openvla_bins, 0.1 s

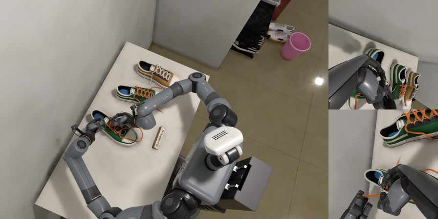R -274 66 1333, -95 31 6, -4 -33 94, 3, tips 17 32 108, 25 61 109, 6 44 75, -13 40 66. L -312 50 1299, 71 -56 43, 53 1 -85, 0, tips 17 -40 107, 24 -51 109, 6 -45 63, -14 -43 56. Base. Camera 1452, 11 -34 -93

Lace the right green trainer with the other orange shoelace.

122 130 128 128 128 128 9 128 128 128 128 128 128 128 128 128 128 128 128 128 128 128 128 128 128 0 128 128 128 128 128 128 128 128 128 128 128 128 128 128 128
